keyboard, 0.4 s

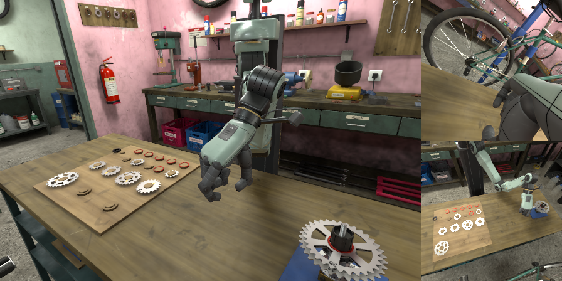R 22 303 428, -2 100 -2, -83 -2 -55, 25, tips 22 26 129, 23 86 131, 8 53 89, -13 48 80. Base. Camera 450, -2 37 93, 100 5 0

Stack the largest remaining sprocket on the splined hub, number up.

> a91 f12 w50 e7 x1
